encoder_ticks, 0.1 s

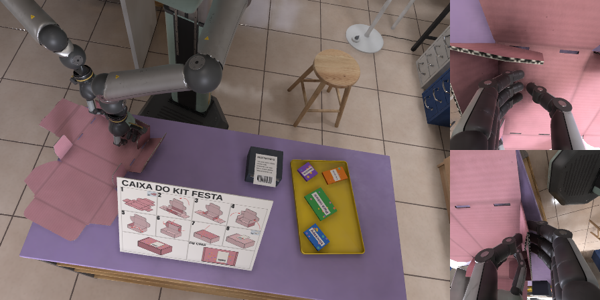R joints 80 38 -104 114 -55 -14 -20, 447 -68 871, 8 31 -95, -100 3 -8, 4, tips 0 -11 142, 23 9 145, 0 10 145, -23 11 146. L joints 83 15 -108 88 -71 -6 -18, 503 46 841, 1 1 -100, 100 -2 1, 3, tips 0 11 145, 23 -10 147, 0 -10 147, -23 -10 146. Torso joints 784. Base. Camera 907 504 1899, -44 -10 -89, -41 91 10
2962,2486,864,3348,1421,1887,1826,4,0,-11,142,23,9,145,0,10,145,-23,11,146,2994,2214,823,3044,1245,1976,1843,3,0,11,145,23,-10,147,0,-10,147,-23,-10,146,784,0,0,2048

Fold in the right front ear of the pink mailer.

2962,2483,864,3346,1422,1889,1825,0,0,3,136,23,1,142,0,1,142,-23,0,142,2986,2209,816,3032,1252,1975,1834,14,0,20,148,23,-10,147,0,-11,147,-23,-14,148,784,0,0,2048
